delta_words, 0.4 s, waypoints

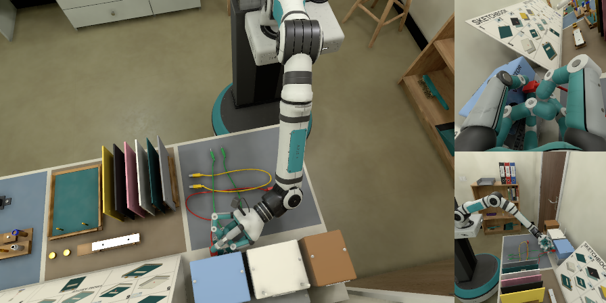R -62 831 74, -81 13 -57, 8 99 11, 24, tips 0 -18 146, 26 -8 108, 10 17 149, -11 19 148, 21 6 92. Base. Camera 927, -3 91 40, 100 4 0

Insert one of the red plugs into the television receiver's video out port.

R right 0 open 6t500489500i500500500m502499498r500498499l499500501 B500500500
